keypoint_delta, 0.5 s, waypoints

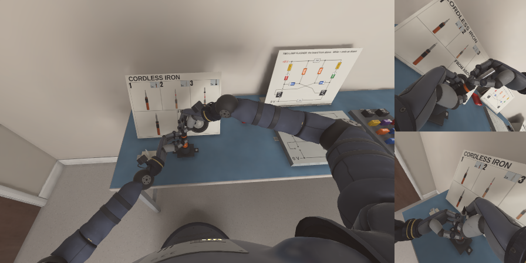R -65 486 369, -46 83 -32, -56 1 83, 0, tips 21 42 121, 17 52 123, 6 45 63, -10 43 56, -22 42 51. L -57 530 370, 92 0 40, 40 0 -92, 18, tips 15 -30 124, 21 -63 126, 4 -63 125, -12 -64 122, -27 -59 109. Base. Head -8 53. Camera 641, 0 80 61, 100 0 0

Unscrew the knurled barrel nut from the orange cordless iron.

R509506507499497497499498497t500497500i499503500m500500500r500500500l501499500 L496500497493500515505500488t502469487i499519493m500510496r500507498l501501500 B500500500 E500500
